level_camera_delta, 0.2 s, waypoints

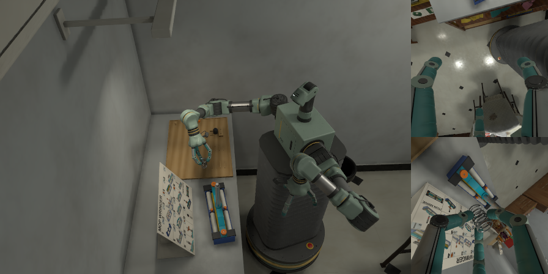R -90 1340 1158, 25 82 -52, 37 -57 -73, 30, tips 0 -21 145, 22 11 146, -21 11 146. L 312 1220 812, 0 100 0, -30 0 95, 142, tips 0 82 147, 71 -41 147, -71 -41 147. Base. Camera 1624, -4 71 71, 100 6 0

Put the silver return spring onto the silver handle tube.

R525460443500489499485t500502499i491498497m510499497 L500500500500500500500 B500500500
